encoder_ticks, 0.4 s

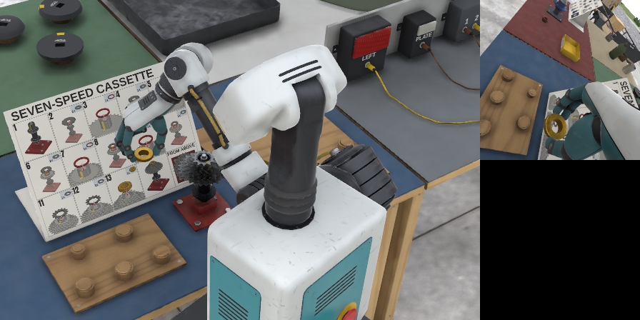R joints 39 12 94 48 -108 -44, 543 -202 225, 2 2 -100, 45 89 2, 34, tips 15 23 125, 24 72 125, 6 72 125, -10 42 59, -22 40 54. Torso joints 430. Base. Camera -472 590 1296, 52 -56 -65, -71 -70 3
2492,2186,3119,2591,814,1552,34,15,23,125,24,72,125,6,72,125,-10,42,59,-22,40,54,430,0,0,2048

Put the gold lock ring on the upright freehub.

2452,2379,3137,2760,864,1589,20,16,29,124,24,69,125,6,70,124,-10,42,59,-21,40,54,430,0,0,2048
